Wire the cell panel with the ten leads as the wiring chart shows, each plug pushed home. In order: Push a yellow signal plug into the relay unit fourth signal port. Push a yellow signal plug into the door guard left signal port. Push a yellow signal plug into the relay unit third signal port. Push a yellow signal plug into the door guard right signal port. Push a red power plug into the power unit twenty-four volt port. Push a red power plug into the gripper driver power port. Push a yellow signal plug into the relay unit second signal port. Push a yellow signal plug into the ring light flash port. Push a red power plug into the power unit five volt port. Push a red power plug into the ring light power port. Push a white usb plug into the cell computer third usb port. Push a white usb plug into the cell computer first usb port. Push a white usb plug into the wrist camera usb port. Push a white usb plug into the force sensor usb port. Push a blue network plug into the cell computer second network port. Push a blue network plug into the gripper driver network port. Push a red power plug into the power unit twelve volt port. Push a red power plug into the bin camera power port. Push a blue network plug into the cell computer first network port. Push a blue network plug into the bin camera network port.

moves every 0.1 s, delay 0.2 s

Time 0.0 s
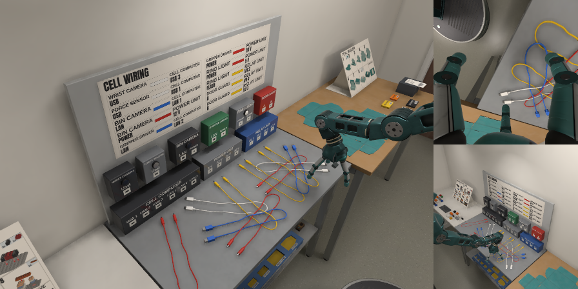C538 R618721484500600500432500573148t500416653i573542653m427542653e648638452

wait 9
R499500501
R496501503503497502500t500503501i497498501m503498501
R490501507506494505500t500508502i490494503m510494503
R483501511510489507500t500504500i496498500m504498500
R476499515514484509500t500505499i496498499m504498499
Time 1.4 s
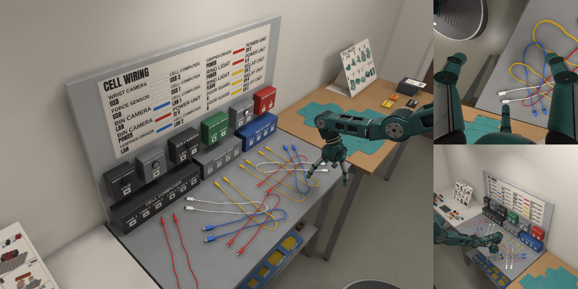C538 R617721485497600502429496571148t500417653i571541653m429541653e648638452

R471496515516479510500t500508499i495497498m505497498
R468492514517476509500t500509499i492496499m508496499
R466488511518474508500t500508499i491495499m509495499
R466485509518473506500t500507500i490494500m510494500
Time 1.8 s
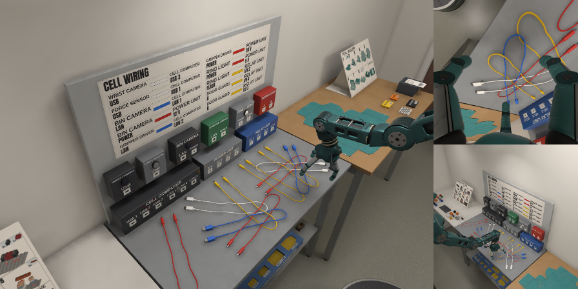C538 R605720491481596519416473547129t500427653i563536653m437536653e649643446

R467483506518473504500t500506500i490494500m510494500
R467481503517473503500t500506500i489494500m511494500
R466479500517473502500t500507500i490494500m510494500
R466478497517473500500t500508500i490494500m510494500
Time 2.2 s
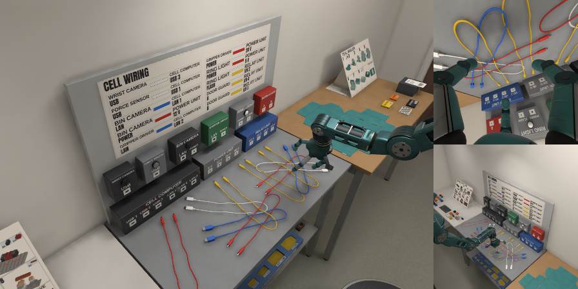C538 R590713495462587532409459501105t500436653i551529653m449529653e648646439

R467478494517473498500t500508500i490494496m510494496
R468477493518473497500t500508500i490494492m510494492
R469475491518474496500t500508500i490494488m510494488
R469475489518475495500t500511498i489494488m511494488
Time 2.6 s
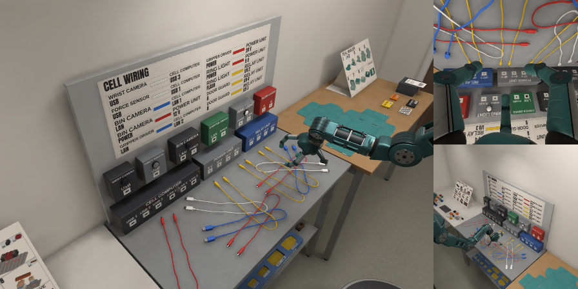C538 R575703493448579534418466454078t500445652i538522650m462522650e647648433

R469475487519475493500t500512493i490494492m510494492
R470475486520475492500t500512489i491495496m509495496
R471474485520476492500t500512486i492496498m508496498
R472473483520477491500t500511490i495497499m505497499
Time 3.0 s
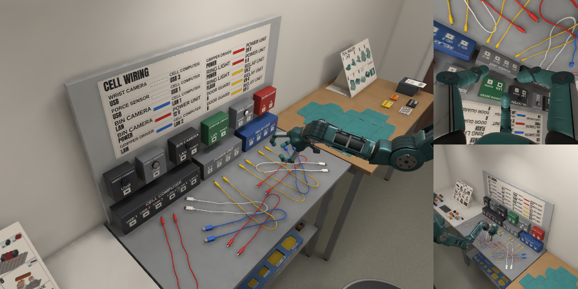C538 R561692487442574534442491419049t500459648i525515638m475515638e645648428

R473473482521478490500t500509495i495497499m505497499
R473474481522479490500t500506499i496498500m504498500
R473474481523480490500t500505500
R474473480523481489500t500504500
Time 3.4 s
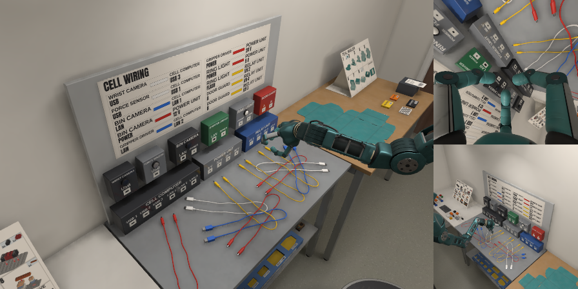C538 R549680480441572536474525407029t500473636i518511636m482511636e642647423

R475472479523482488500i499499499m501499499
R475472478524482488500t500504498i495497497m505497497
R476472478525483488500t500502500i500500501m500500501
R476472477525485489500t500502500i499499500m501499500
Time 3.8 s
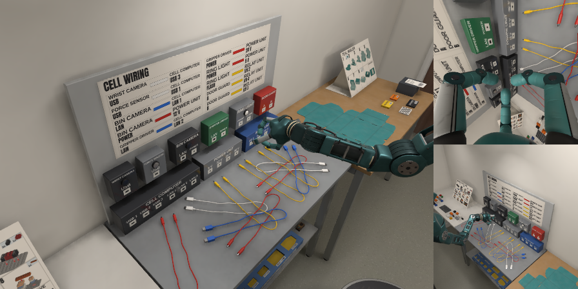C538 R538668471441568544507559419023t500477636i516509636m484509636e638645418

R479475479522487490500t500504499i496498498m504498498
R482478482519489491500t500502500i502501500m498501500
R487484487514492494500t500501501
R493491492509495497500
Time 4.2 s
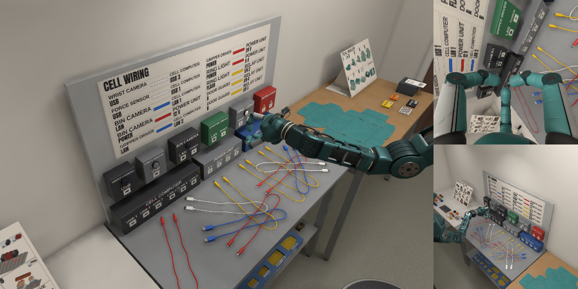C538 R528656461441560554534579449015t500481635i513507635m487507635e634643414

R497496496504498499500
hold
Ri500500501m500500501
hold
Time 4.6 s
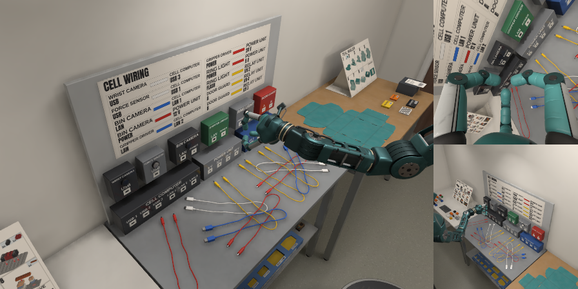C538 R525653458440556558540583461021t500481637i516509636m484509636e632641412

hold
R501500501
R501499502
R501499501 B500500501
B501500502
B501500503
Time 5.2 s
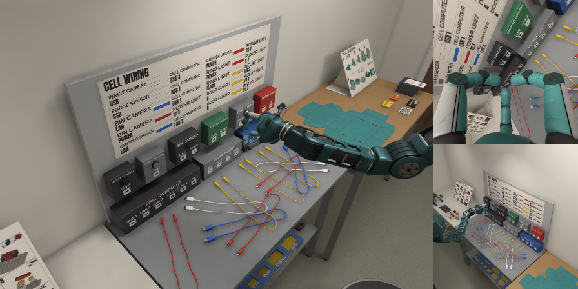C538 R525653459440556558540583461021t500481637i516509637m484509637e632641412

R501501501 B501500503
R502501502 B501500504
R503500502500501500500 B501500505
R503500502 B501500505
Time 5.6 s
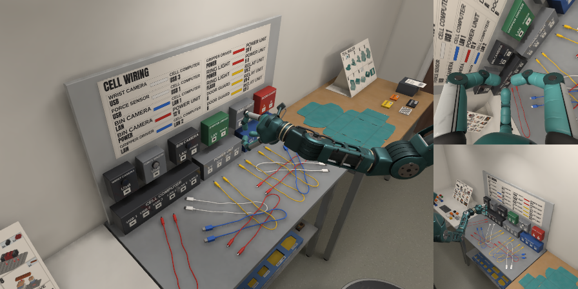C538 R525653458440556557540583461021t500481637i516509637m484509637e632642412

R503500503 B502500505
R504500505500501500500 B502500506
R504500506 B502500507
R503500505500501500500 B502500507
